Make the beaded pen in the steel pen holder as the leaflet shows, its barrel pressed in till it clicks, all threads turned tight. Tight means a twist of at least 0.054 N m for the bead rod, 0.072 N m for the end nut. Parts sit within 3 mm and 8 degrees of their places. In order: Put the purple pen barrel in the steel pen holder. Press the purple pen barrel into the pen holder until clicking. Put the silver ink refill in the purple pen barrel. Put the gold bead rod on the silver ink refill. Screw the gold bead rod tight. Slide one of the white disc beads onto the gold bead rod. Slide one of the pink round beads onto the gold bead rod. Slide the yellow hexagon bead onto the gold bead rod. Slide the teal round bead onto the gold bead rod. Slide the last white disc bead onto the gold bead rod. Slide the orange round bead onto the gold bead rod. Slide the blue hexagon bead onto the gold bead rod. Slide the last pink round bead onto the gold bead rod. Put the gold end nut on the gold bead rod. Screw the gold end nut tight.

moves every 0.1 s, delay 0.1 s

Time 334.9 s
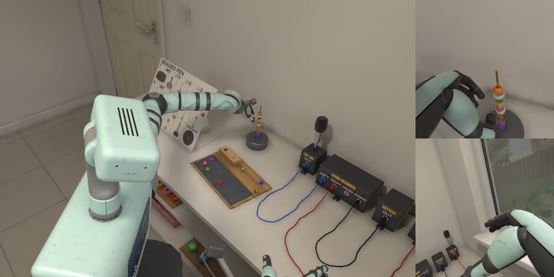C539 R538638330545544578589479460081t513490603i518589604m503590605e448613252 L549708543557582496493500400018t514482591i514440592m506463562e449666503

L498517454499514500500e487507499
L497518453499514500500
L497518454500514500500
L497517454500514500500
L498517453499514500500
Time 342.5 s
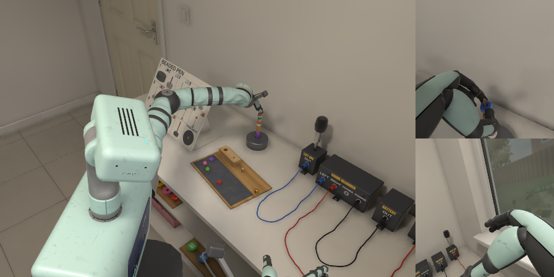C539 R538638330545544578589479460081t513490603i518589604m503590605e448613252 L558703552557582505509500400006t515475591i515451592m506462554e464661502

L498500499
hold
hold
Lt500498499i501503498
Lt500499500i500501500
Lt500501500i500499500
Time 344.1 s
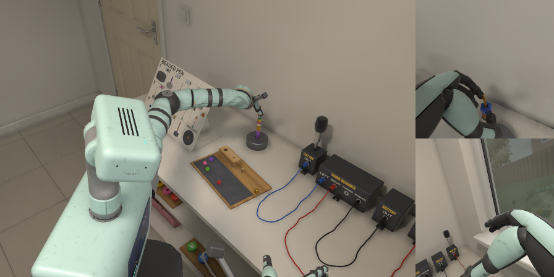C539 R538638330545544578589479460081t513490603i518589604m503590605e448613252 L557703552557582505509500400017t514481591i514440591m506464561e462661503

L476483491500501500500
L477473485500502500500
L479463479500503500500
L481457474500505500500
L479459470500506500500
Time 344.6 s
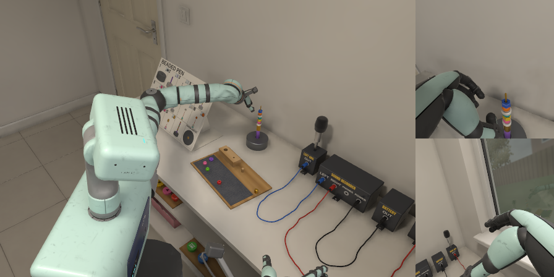C539 R538638330545544578589479460081t513490603i518589604m503590605e448613252 L546690545557582503505500400017t514481591i514440591m506464562e448661503

L473466468500507500500
L465479467500508500500
L459494468499509500500
L456507471499509501500
L456517474500509501500
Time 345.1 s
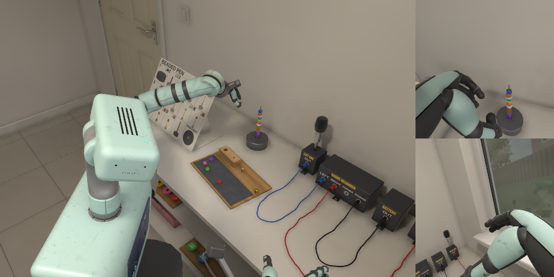C539 R538638330545544578589479460081t513490603i518589604m503590605e448613252 L528679528558582495491500400017t514481591i514440591m506464562e428670499

L458526478499508500500
L461533482499508500500
L465538487499507500500
L468542491499506500500
L471545494499505501500
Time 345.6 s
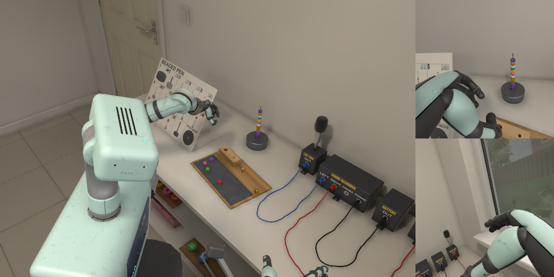C539 R538638330545544578589479460081t513490603i518589604m503590605e448613252 L507697518556582488478501403017t514481591i514440591m506464562e407689483

L474547497499504501500
L475548498500504500500
L477547499500504500500
L482544499500503500500
L488540499500502501500
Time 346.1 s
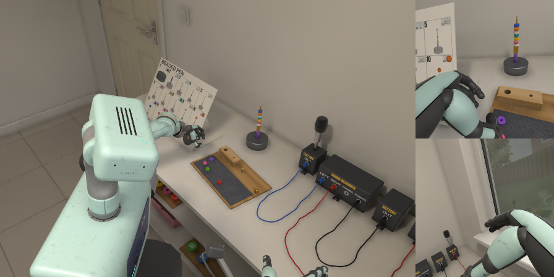C539 R538638330545544578589479460081t513490603i518589604m503590605e448613252 L494723517555582483470500405017t514481591i514440591m506464562e399703464

L496531498e504517485
L502521498
L503510498
L501502499
hold
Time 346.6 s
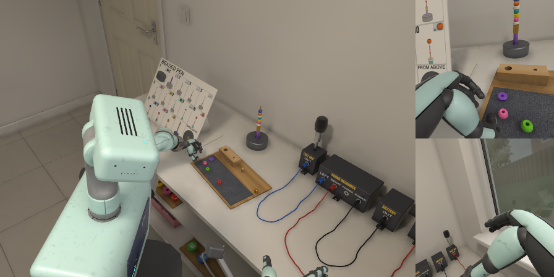C539 R538638330545544578589479460081t513490603i518589604m503590605e448613252 L493736516554582482469500405017t514481591i514440591m506464562e401709459

hold
hold
hold
L500499500
L500499501
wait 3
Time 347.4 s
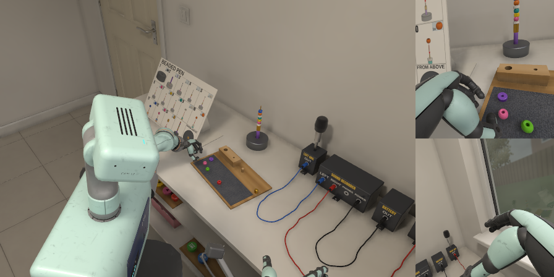C539 R538638330545544578589479460081t513490603i518589604m503590605e448613252 L493736516554582482469500405017t514481591i514440591m506464562e401709460

L505506497
L510513496
L511515496
L509514496
L507512497
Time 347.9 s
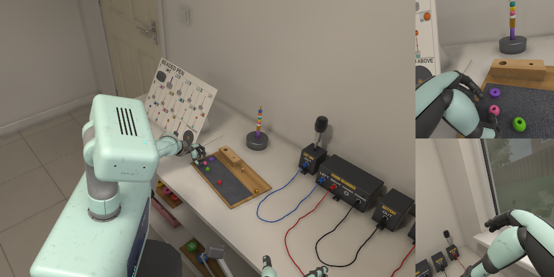C539 R538638330545544578589479460081t513490603i518589604m503590605e448613252 L497743515554582482469500405017t514481591i514440591m506464562e405714458

L506508497
L503503498
hold
L499499500
Lt501495500i501505500
hold
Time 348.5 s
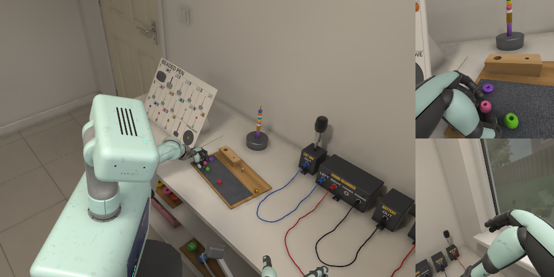C539 R538638330545544578589479460081t513490603i518589604m503590605e448613252 L499745514554582482469500405017t514481591i514440591m506464562e407716458

Lt500496500i500505500
Li500505500
Lt500499500i501505500
Lt500498500i501505500
Lt500497500i501505500
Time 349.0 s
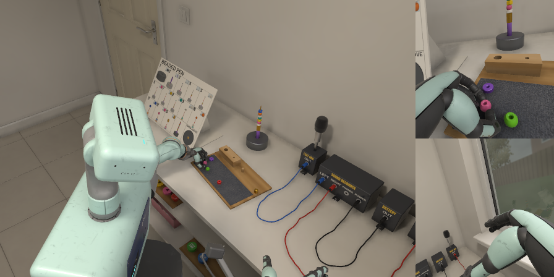C539 R538638330545544578589479460081t513490603i518589604m503590605e448613252 L499745514554582482469500405008t515476591i515448591m506464562e407716458

Lt500499500i499500500
Lt500499499i500501499
Lt500497498i501503498m500500498
Lm500500497
Lt500496499i500504499
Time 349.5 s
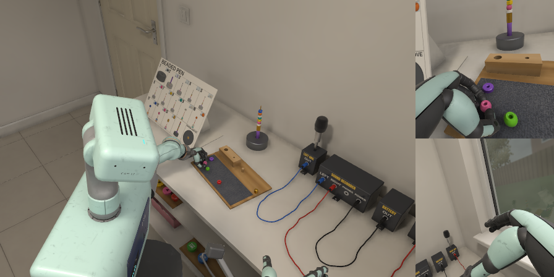C539 R538638330545544578589479460081t513490603i518589604m503590605e448613252 L499745514554582482469500405006t515475590i516450591m506464561e407716458

Lm500500497
Li500504499
Li501504498m500500497
L500497500
L500492500
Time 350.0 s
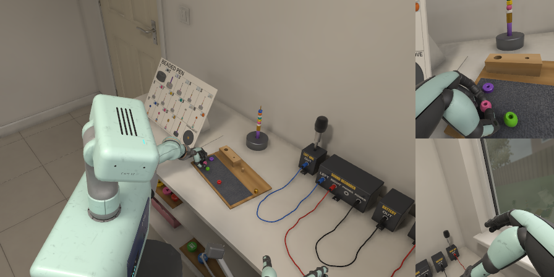C539 R538638330545544578589479460081t513490603i518589604m503590605e448613252 L499745514554582482469500405005t515475591i515450591m506464556e407716458

L500485500m500499498
L502479501
L512474504
L526472509
L536471512
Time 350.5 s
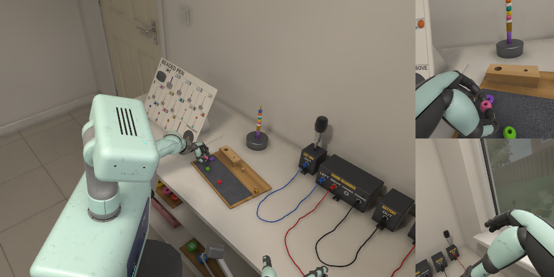C539 R538638330545544578589479460081t513490603i518589604m503590605e448613252 L503735515554582482469500405006t515475591i515450591m506463554e410713466

L539471514500499499500
L540471515500498499500
L539471516
L537470518500499500500e540489529
L534470521
